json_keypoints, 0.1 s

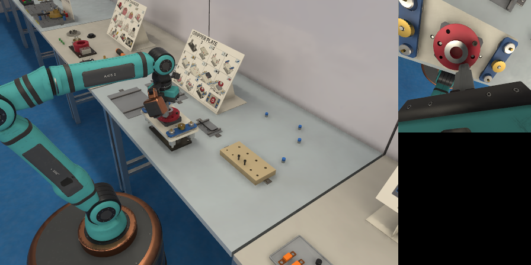R 382 43 988, 1 0 -100, 75 -66 1, 0. Base. Camera 111 -1021 1700, 29 75 -59, 93 -37 -1
{"arm": {"points": [381.0, 44.0, 1108.3, 374.3, 50.0, 988.2, 389.2, 36.7, 988.4]}, "base": [0.0, 0.0, 0.000]}

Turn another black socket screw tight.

{"arm": {"points": [381.7, 44.7, 1103.6, 377.5, 54.0, 983.6, 385.0, 34.9, 983.6]}, "base": [0.0, -0.2, 0.000]}
